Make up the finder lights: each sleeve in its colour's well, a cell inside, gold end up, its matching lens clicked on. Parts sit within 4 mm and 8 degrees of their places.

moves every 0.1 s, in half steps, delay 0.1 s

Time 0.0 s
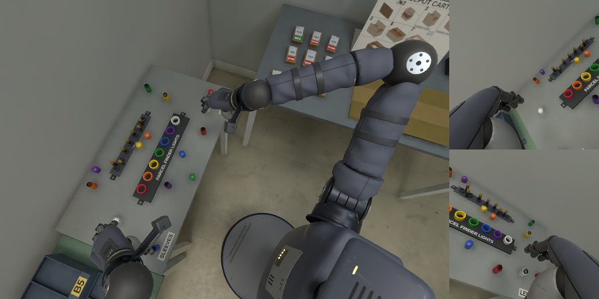C570 R493667338500600500414500552096t515488623i521606624m504606625r487607622l472604602e592595330 L439650245500600500586500448096t515512623i521394624m504394625r487393622l472396602e436624158

hold
R500496500 L500496500
R500488500e500488500 L500486500e500488500
R500474500e500472500 L500474500e500474500
R500462500e500462500 L500462500e500462500
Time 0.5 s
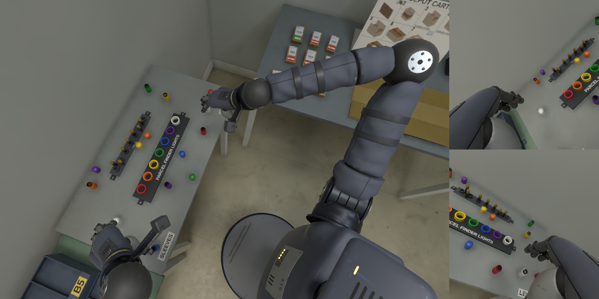C570 R493664338500600500414500552096t515488623i521606624m504606625r487607622l472604602e592593330 L439647245500600500586500448096t515512623i521394624m504394625r487393622l472396602e436621158

R502454500e502460500 L502454498e500458500
R500448500e504458497 L502448498e500454502
R500452500e502458498 L500452500e500456502
R500458500e500460500 L500458500e500458500
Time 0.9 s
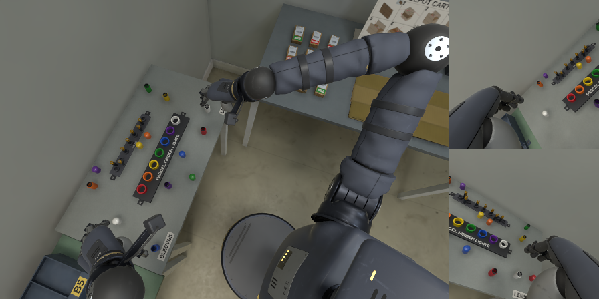C570 R493654338500600500414500552096t515488623i521606624m504606625r487607622l472604602e592584330 L439637245500600500586500448096t515512623i521394624m504394625r487393622l472396602e437612158

R500464500e500460502 L500464500e500460500
R500462500e498458500 L500464500e500460500
R500460498e500458500 L500460500e500460500
R500458498e500460500 L500458500e500460500
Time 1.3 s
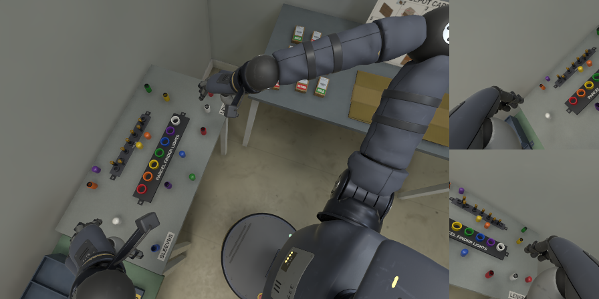C570 R493644338500600500414500552096t515488623i521606624m504606625r487607622l472604602e592575330 L439627245500600500586500448096t515512623i521394624m504394625r487393622l472396602e437603158

R502458500e500460500 L500458500e500460500
R500460500e500458500 L500460500e500460500
R500460500e500458500 L500460500e500458500
R500460500e500460500 L500460500e500458500
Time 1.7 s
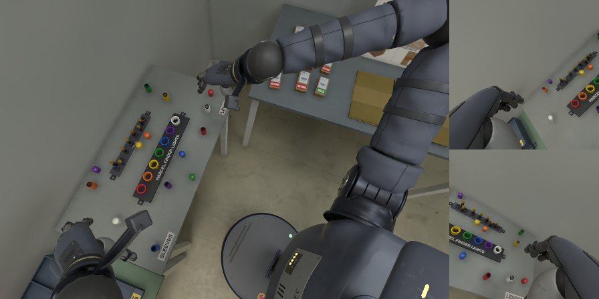C570 R493636338500600500414500552096t515488623i521606624m504606625r487607622l472604602e592566330 L439619245500600500586500448096t515512623i521394624m504394625r487393622l472396602e437594158

R500460500e500460500 L500460500e500460500
R500460500e500460500 L502460500e500460500
R500466500e498460502 L502466500e500462500
R500476500e496466503 L500476500e498470498
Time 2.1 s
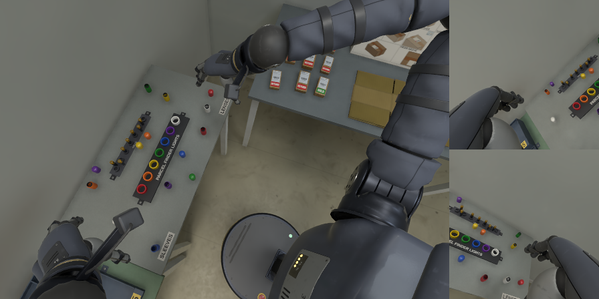C570 R493628338500600500414500552096t515488623i521606624m504606625r487607622l472604602e592557330 L440611245500600500586500448096t515512623i521394624m504394625r487393622l472396602e437585158

R500490500e498482502 L500488500e500484498
R500498500
L498500498
hold
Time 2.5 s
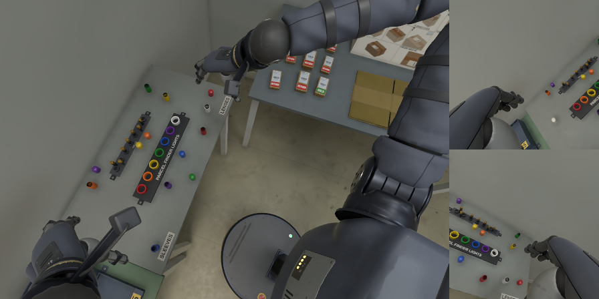C570 R493627338500600500414500552096t515488623i521606624m504606625r487607622l472604602e592555330 L439610245500600500586500448096t515512623i521394624m504394625r487393622l472396602e436583158

L500498500
hold
B500500495
B500500485
B500500472
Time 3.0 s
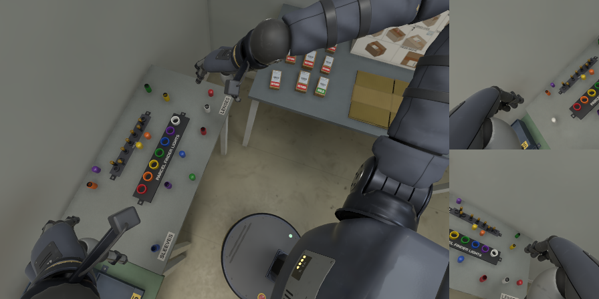C570 R495626339500600500415500553096t515488623i521606624m504606625r487607622l472604602e594555330 L440610247500600500585500447096t515512623i521394624m504394625r487393622l472396602e436583160

R504500501 B500500460
L505498503 B500500449
R505500503 L505498503 B500500440
B500500433
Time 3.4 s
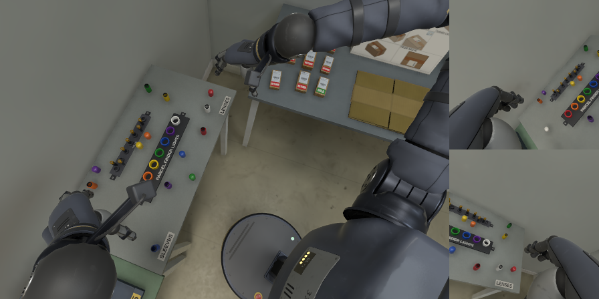C570 R515627347500600500424500565096t515488623i521606624m504606625r487607622l472604602e611555323 L447610265500600500576500435096t515512623i521394624m504394625r487393622l472396602e430583179

R502498500 L502500502 B500500428
R502498500 B500500425
B500500424
B500500424
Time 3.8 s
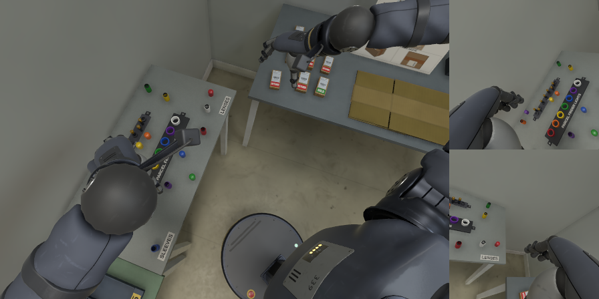C570 R543626353500600500438500579096t515488623i521606624m504606625r487607622l472604602e635555309 L459610286500600500562500422096t515512623i521394624m504394625r487393622l472396602e426583209

B500500427
B500500432
B500500439
B500500448
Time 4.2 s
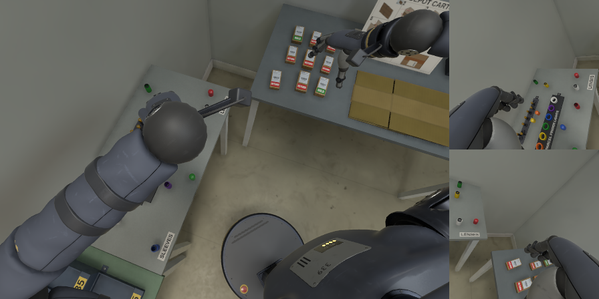C570 R574626353500600500456500590096t515488623i521606624m504606625r487607622l472604602e654555291 L478610305500600500544500410096t515512623i521394624m504394625r487393622l472396602e428583236

B500500459
R496500499 L496500499 B500500470
B500500482
L496500499 B501500494
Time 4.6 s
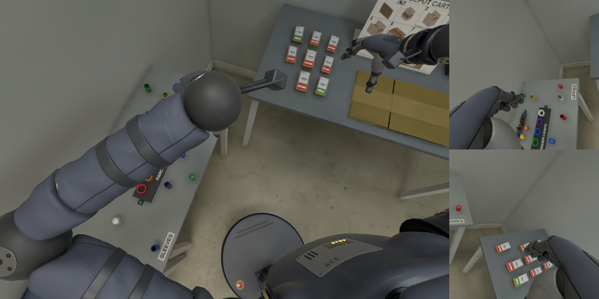C570 R590627351500600500467500594096t515488623i521606624m504606625r487607622l472604602e661555281 L490610314500600500533500406096t515512623i521394624m504394625r487393622l472396602e431583249

R496498499 L495500497 B508500501
B520500504
B533500505
R496506515 B544500507
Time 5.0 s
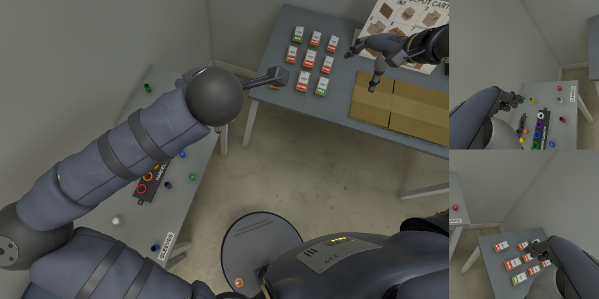C570 R588625354500600501467499594096t515488623i521606624m504606625r487607622l472604602e658555289 L488609317500600501533501406096t515512623i521394624m504394625r487393622l472396602e428583255

B553500508
B559501508
B562501509
B563501508
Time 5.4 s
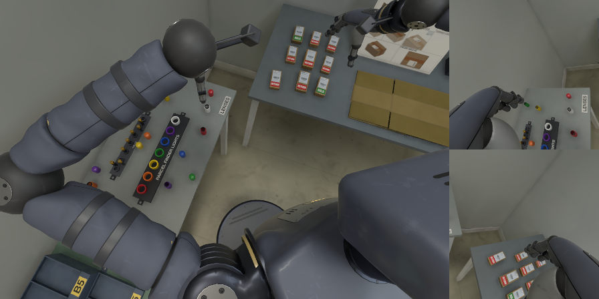C570 R576627379500600500465500594096t515488623i521606624m504606625r487607622l472604602e647555316 L477610339500600500535500407096t515512623i521394624m504394625r487393622l472396602e419583275

B562500506
B558500506
B552500507
B543500507
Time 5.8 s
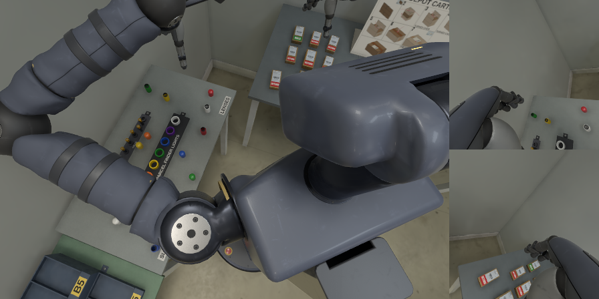C570 R564627404500600500463500593096t515488623i521606624m504606625r487607622l472604602e637555341 L465610362500600500537500407096t515512623i521394624m504394625r487393622l472396602e409583296

B532500505
B519500503
B507500502
B500500507
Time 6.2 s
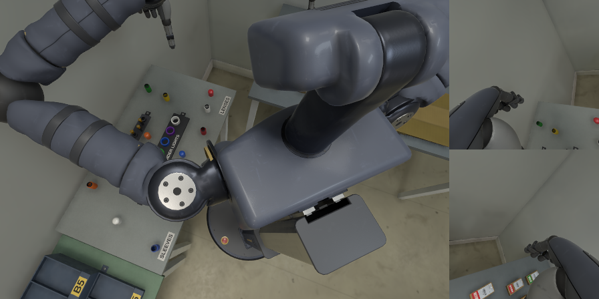C570 R557627416500600499462501592096t515488623i521606624m504606625r487607622l472604602e632555351 L458610373500600499538499408096t515512623i521394624m504394625r487393622l472396602e405583303

B499500518
B500500531
R492502503 L492502503 B500500542
B500500552
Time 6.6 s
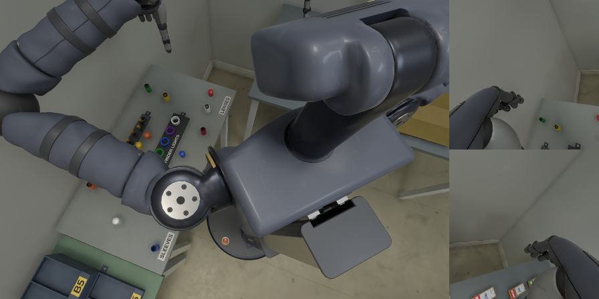C570 R546626416500600500454500589096t515488623i521606624m504606625r487607622l472604602e625555358 L452609365500600500546500411096t515512623i521394624m504394625r487393622l472396602e403583292

B500500561
R497496496 B500500568
B500500573
L501498496 B500500576
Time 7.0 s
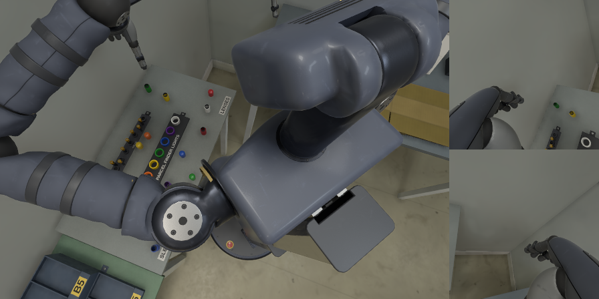C570 R516626415500600500437500578096t515488623i521606624m504606625r487607622l472604602e606554375 L434610346500600500563500422096t515512623i521394624m504394625r487393622l472396602e402584265

B500500577
B500500576
B500500574
B500500569
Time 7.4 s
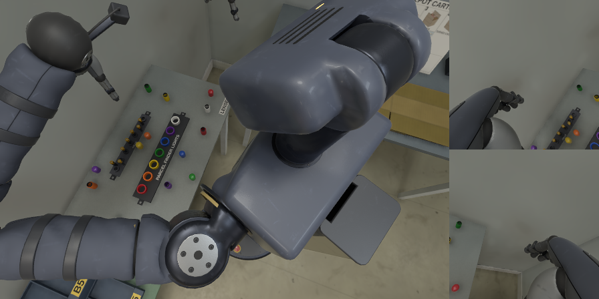C570 R484626407500600500421500561096t515488623i521606624m504606625r487607622l472604602e581554388 L420610322500600500579500439096t515512623i521394624m504394625r487393622l472396602e407584235

B500500562
B500500553
B500500544
L501500504 B500500533
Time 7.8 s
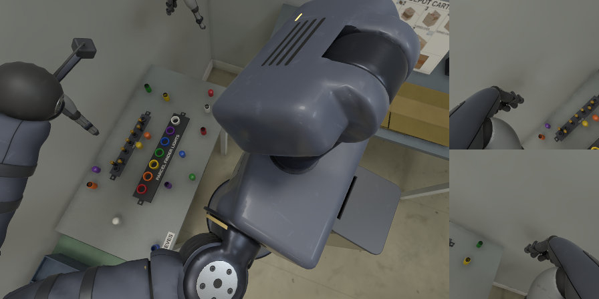C570 R464626398500600500413500549096t515488623i521606624m504606625r487607622l472604602e561554394 L414610303500600500587500451096t515512623i521394624m504394625r487393622l472396602e415584214

R502500502 B500500521
R504500501 L503500504 B500500509
R505500503
hold
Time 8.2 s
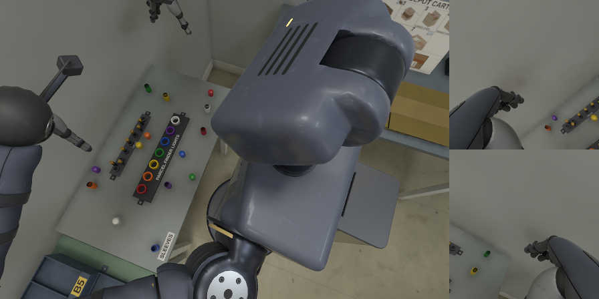C570 R458626394500600500410500544096t515488623i521606624m504606625r487607622l472604602e557555395 L413610297500600500590500456096t515512623i521394624m504394625r487393622l472396602e418584210

hold
hold
R500500498
hold
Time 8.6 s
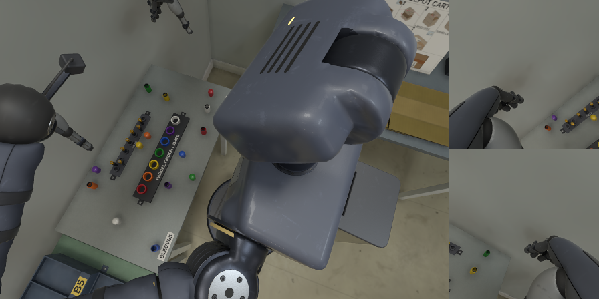C570 R458626394500600500410500544096t515488623i521606624m504606625r487607622l472604602e557555395 L413610297500600500590500456096t515512623i521394624m504394625r487393622l472396602e418584210

hold
hold
hold
Li501500500r500507501l500501501
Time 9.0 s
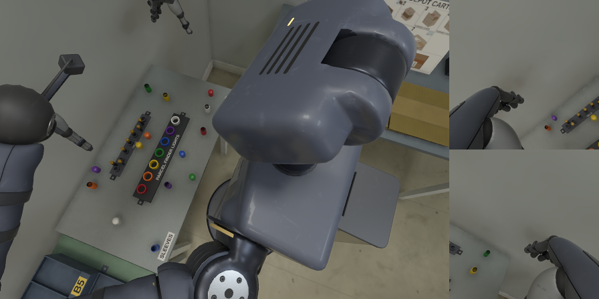C570 R458626394500600500410500544096t515488623i521606624m504606625r487607622l472604602e557555395 L413610297500600500590500456096t515512623i521394624m504394625r487393622l472396602e418583210

Li502500500m501500500r500533498l502518507
Lm502500500r502561474l505549500
Li502500500r502554453l507562474
Lr504529452l505542454
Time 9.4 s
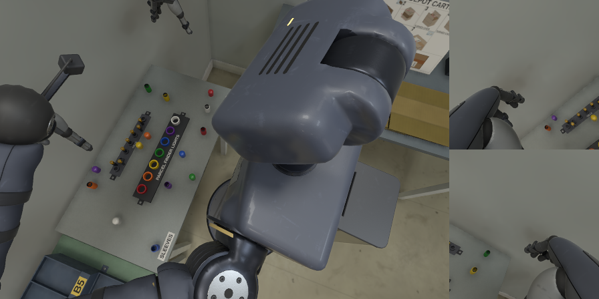C570 R458626394500600500410500544096t515488623i521606624m504606625r487607622l472604602e557555395 L413610297500600500590500456096t515512623i523395624m506394625r489454597l475447601e418583210

Lr502507473l503514461
Lr500501492l501500483
Lr500500495l501500494
Ll500500496
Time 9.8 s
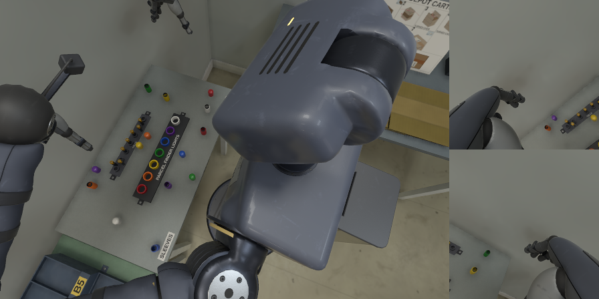C570 R458626394500600500410500544096t515488623i521606624m504606625r487607622l472604602e557555395 L413610297500600500590500456096t515512623i524395624m506394625r490460569l479461563e418583210

Ri501500500r500494501l500499500 Ll500500498
Ri502500500m501500500r500467498l502482507 Ll500500499
Rm502500500r502439474l505451500
Ri502500500m502500500r502446453l507438474
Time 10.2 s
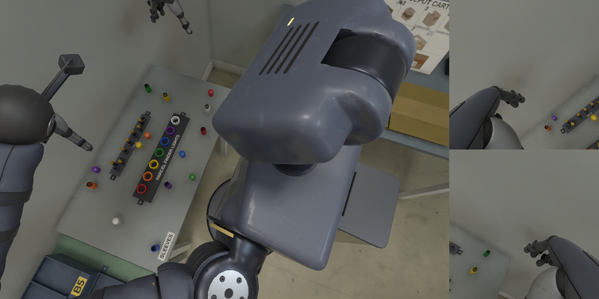C570 R458626394500600500410500544096t515488623i523605624m505606625r486555608l474567608e557555395 L413610297500600500590500456096t515512623i524395624m506394625r490460566l479461560e418584210

Rr504471452l505457454
Rr502493474l503486462
Rr500499492l501500481
Rr500500494l501501493
